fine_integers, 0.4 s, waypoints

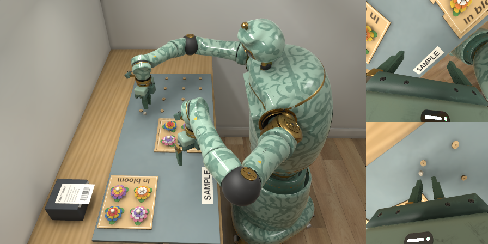R 628 -123 65, -1 -2 -100, -27 -96 2, 24. L 409 227 121, 0 -1 -100, -87 -49 0, 110. Base. Camera 407 908 924, 4 -73 -68, -100 -4 -2
62811,-12266,6466,30943,-4281,-85,2430,40856,22652,12069,27093,-15758,115,11000,0,0,0

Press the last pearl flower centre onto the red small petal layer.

64342,-11166,5077,31054,-4161,16,2475,40051,31105,13467,27117,-15770,-70,11000,3,-6,-1
